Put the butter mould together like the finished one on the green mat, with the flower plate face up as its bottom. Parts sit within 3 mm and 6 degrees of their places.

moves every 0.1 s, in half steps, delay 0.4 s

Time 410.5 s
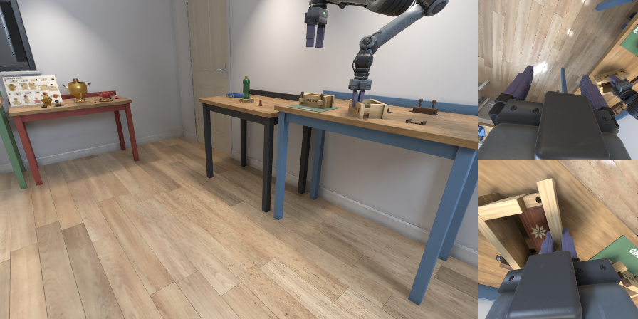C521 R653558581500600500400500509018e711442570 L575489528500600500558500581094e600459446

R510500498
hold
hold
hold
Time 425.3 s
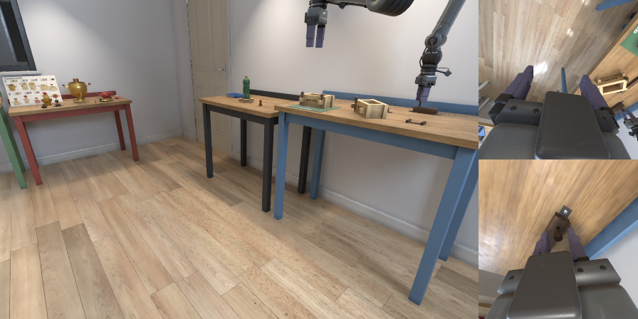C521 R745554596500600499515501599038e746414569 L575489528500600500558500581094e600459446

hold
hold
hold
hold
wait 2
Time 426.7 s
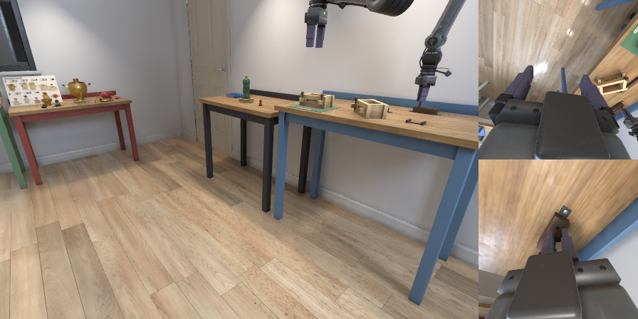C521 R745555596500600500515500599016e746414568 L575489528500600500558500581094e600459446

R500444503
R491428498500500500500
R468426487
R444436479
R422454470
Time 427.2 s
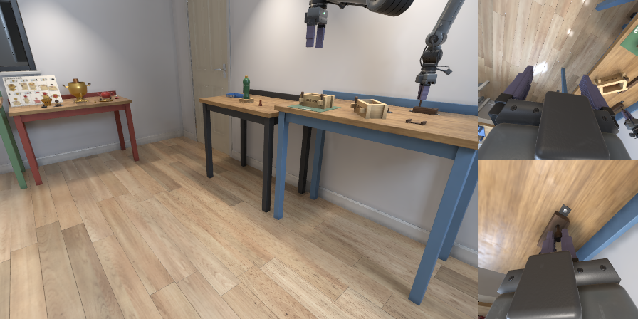C521 R745550596500600500515500599016e746406572 L575489528500600500558500581094e600459446

R409470466
R399482462
R393490463
R392496461
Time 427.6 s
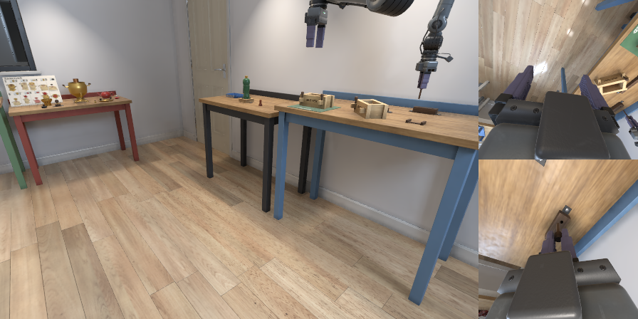C521 R738536594501600500515500599016e740391580 L575489528500600500558500581094e600459446

R390500460
R389500459
R389500459e509590473
R390502460
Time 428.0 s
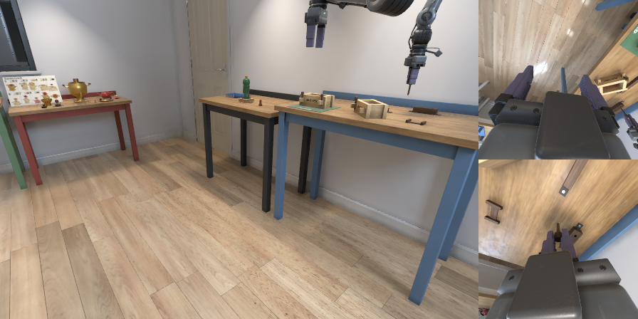C521 R716531586501600500515500599016e737389582 L575489528500600500558500581094e600459446

R392502461
R399504462
R404504466
R412506469
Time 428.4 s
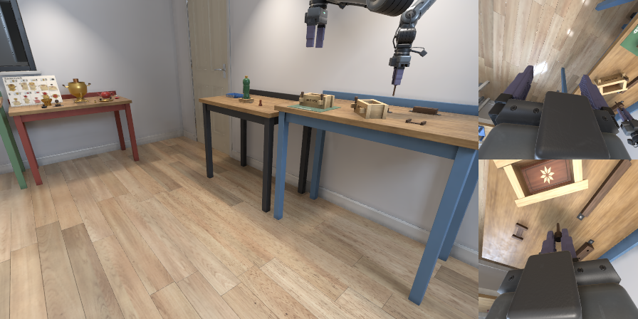C521 R692531577501600500515500599016e742404576 L575489528500600500558500581094e600459446

R424510471
R442514477
R460516485
R481518491
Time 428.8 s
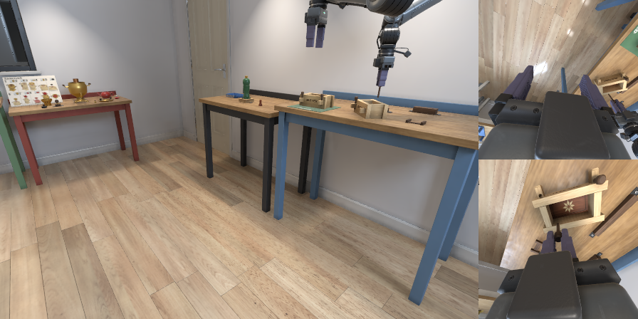C521 R669531569500600500515500599016e735426570 L575489528500600500558500581094e600459446

R496518499
hold
hold
hold
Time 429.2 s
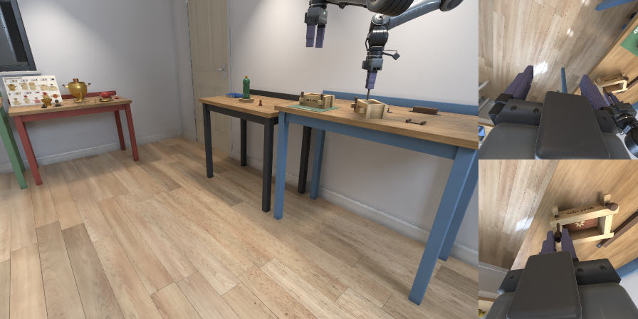C521 R655534564500600500515500599016e725438567 L575489528500600500558500581094e600459446

R500508500
R500516500501500499500
R500522497
R499524499
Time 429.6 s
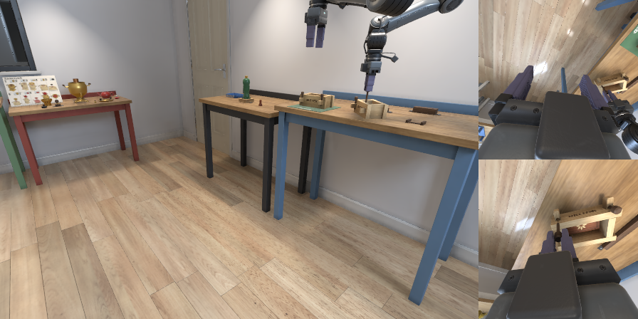C521 R655536564500600500515500599016e724439566 L575489528500600500558500581094e600459446

R504532498
R508532497
R508530497
R507530498
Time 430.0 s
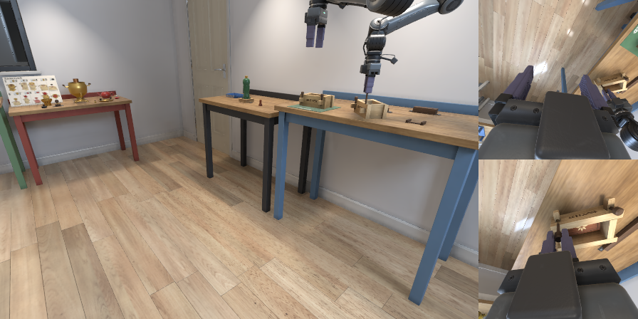C521 R654538564501600501515499599016e724441565 L575489528500600500558500581094e600459446

R510538495500500497500
R510538498
R510538498
R513540498
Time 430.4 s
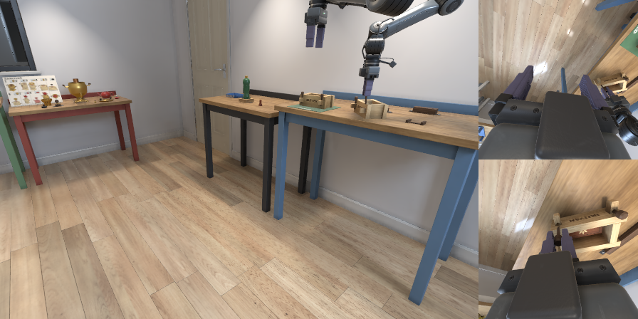C521 R653542564500600500515500599017e723442564 L575489529500600500558500581094e600459446

R513538498
R511536497
hold
R511518497
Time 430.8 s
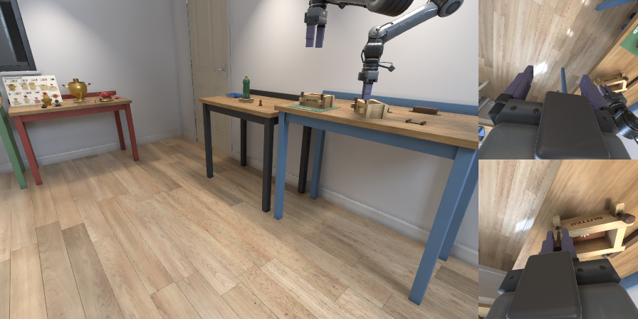C521 R653548564500600500515500599016e721444563 L575489528500600500558500581094e600459446

hold
hold
R513510495499500499513
R513502495
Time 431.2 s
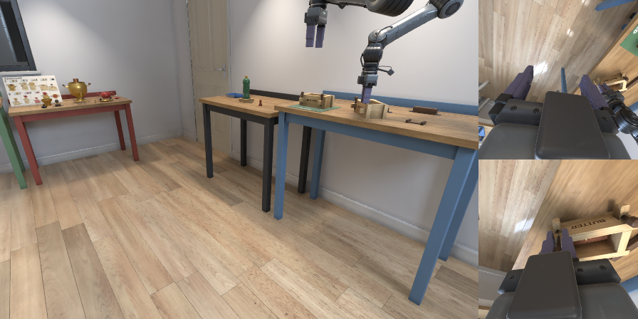C521 R653551564500600501515499599016e721445562 L575489528500600500558500581094e600459446

hold
R504502498
hold
hold
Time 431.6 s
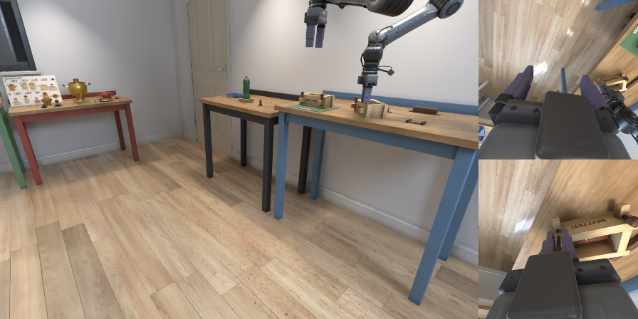C521 R654551564500600500515500599016e721445562 L575489528500600500558500581094e600459446

hold
hold
hold
hold
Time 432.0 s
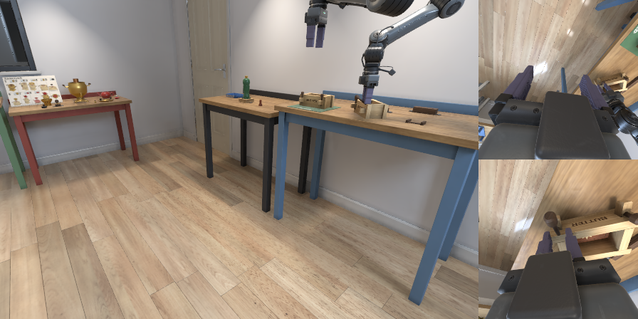C521 R655551563501600500515500599029e721445562 L575489528500600500558500581094e600459446

hold
hold
hold
hold
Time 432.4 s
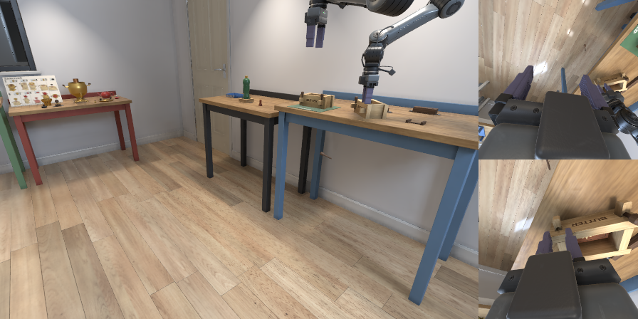C521 R655551564501600500515500599029e721445562 L575489528500600500558500581094e600459446

R500490500
R500478500
R500468500
R500462500
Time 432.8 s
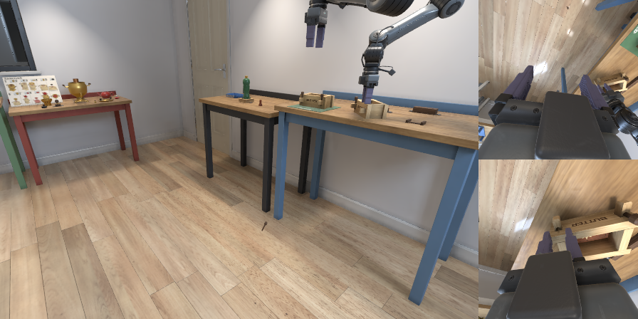C521 R655551564501600500515500599029e721445562 L575489528500600500558500581094e600459446

R500460500
R500464500
R500472500499500501500
R500482500
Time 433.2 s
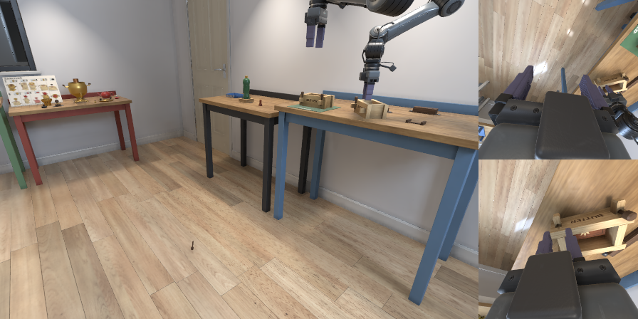C521 R655544564501600500515500599029e723443564 L575489528500600500558500581094e600459446

R500492500500500500500
hold
hold
R500500500500500500471
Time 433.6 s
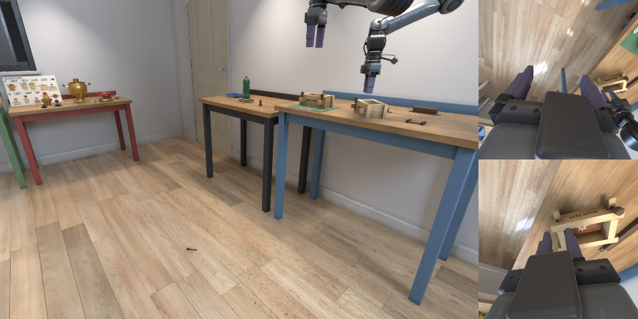C521 R655538564500600500515500599029e724440565 L575489528500600500558500581094e600459446

hold
hold
hold
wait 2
R500502500
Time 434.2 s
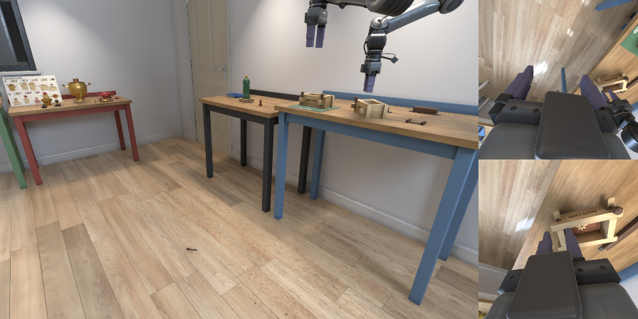C521 R655537564500600500515500599029e724440566 L575489528500600500558500581094e600459446

R500506500
R501512499
R501516499
R500518500
